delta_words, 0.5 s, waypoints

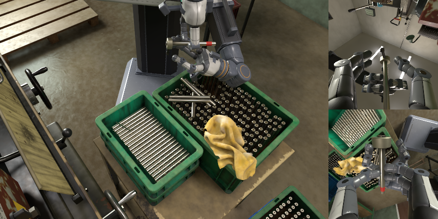R 85 495 560, 3 100 -1, -13 2 99, 5, tips 0 -13 130, 12 9 129, -12 9 130. L 46 519 560, -87 -49 -8, 12 -5 -99, 50, tips 0 34 146, 12 -33 147, -12 -33 147. Camera 1617, 2 82 57, 100 -3 0

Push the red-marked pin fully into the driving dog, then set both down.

R left 31 up 7 near 42 tipaway 1 cw 15 close 5t500516491i500487492m500482485 L right 41 up 5 away 46 ccw 5 open 1t500500500i500500500m500500500
